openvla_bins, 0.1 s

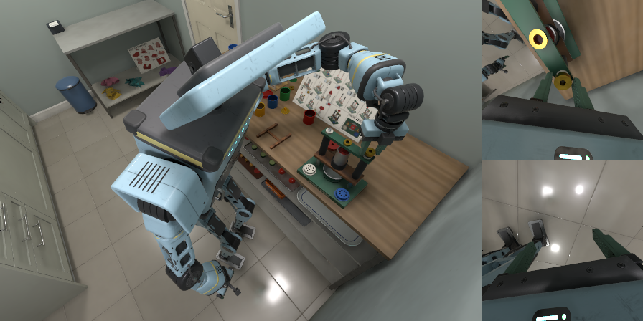R -73 645 1182, 8 60 80, -40 75 -52, 110. L 422 -31 742, 8 60 79, 100 -1 -10, 38. Base. Camera 1716, -8 -60 -80

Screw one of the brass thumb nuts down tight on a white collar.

128 128 128 128 128 128 255 128 128 128 129 126 128 71 128 128 128
